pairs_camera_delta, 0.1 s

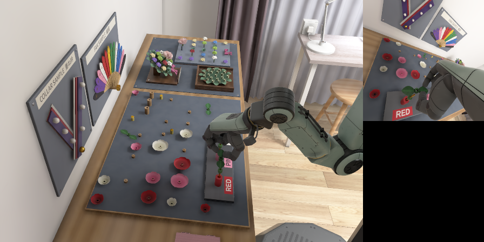R 117 97 955, -4 78 63, -76 -43 49, 6, tips 22 37 129, 24 71 131, 8 53 78, -13 50 69. Base. Camera 809, 4 -78 -63

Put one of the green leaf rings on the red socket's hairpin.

position x=+5 y=+7 z=+5 grip=-6 thumb thumb_x=+0 thumb_y=+4 thumb_z=-1 index index_x=+1 index_y=-4 index_z=-2 middle middle_x=+0 middle_y=+0 middle_z=+0 ring ring_x=+0 ring_y=+0 ring_z=+0 | base forward=+0 left=+0 turn_left=+0.0
